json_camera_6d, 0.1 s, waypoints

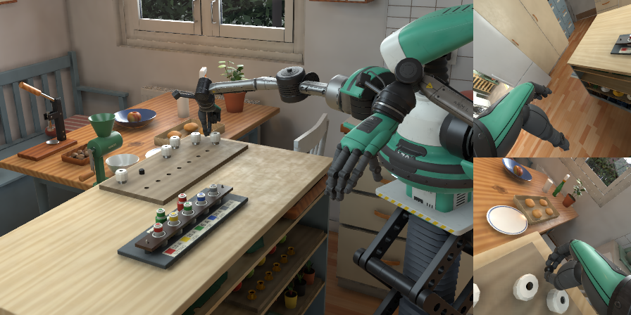R -113 -98 2099, 3 92 39, 10 -39 92, 10, tips 16 35 124, 24 60 125, 6 61 125, -10 40 61, -21 40 55. L 224 49 1059, 2 93 38, 86 -21 47, 96, tips 15 12 123, 21 -106 124, 4 -106 125, -13 -107 122, -28 -104 102. Base. Camera 747, -2 -93 -38
{"right": {"position": [-0.113, -0.098, 2.099], "rotation": [-0.995, -0.013, 0.103, 0.100, -0.389, 0.916], "gripper": 0.010, "thumb": [0.016, 0.035, 0.124], "index": [0.024, 0.060, 0.125], "middle": [0.006, 0.061, 0.125], "ring": [-0.010, 0.040, 0.061], "little": [-0.021, 0.040, 0.055]}, "left": {"position": [0.224, 0.049, 1.059], "rotation": [-0.516, -0.313, 0.797, 0.856, -0.212, 0.471], "gripper": 0.096, "thumb": [0.015, 0.012, 0.123], "index": [0.021, -0.106, 0.124], "middle": [0.004, -0.106, 0.125], "ring": [-0.013, -0.107, 0.122], "little": [-0.028, -0.104, 0.102]}, "base": [0.000, 0.000, 0.000]}

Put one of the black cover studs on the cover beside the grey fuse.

{"right": {"position": [-0.107, -0.118, 2.042], "rotation": [-0.998, 0.050, -0.036, -0.053, -0.385, 0.921], "gripper": 0.000, "thumb": [0.016, 0.046, 0.121], "index": [0.023, 0.055, 0.123], "middle": [0.006, 0.056, 0.123], "ring": [-0.010, 0.041, 0.058], "little": [-0.021, 0.041, 0.052]}, "left": {"position": [0.224, 0.049, 1.059], "rotation": [-0.516, -0.314, 0.797, 0.856, -0.212, 0.471], "gripper": 0.096, "thumb": [0.015, 0.012, 0.123], "index": [0.021, -0.106, 0.124], "middle": [0.004, -0.106, 0.125], "ring": [-0.013, -0.107, 0.122], "little": [-0.028, -0.104, 0.102]}, "base": [0.000, 0.000, -0.001]}
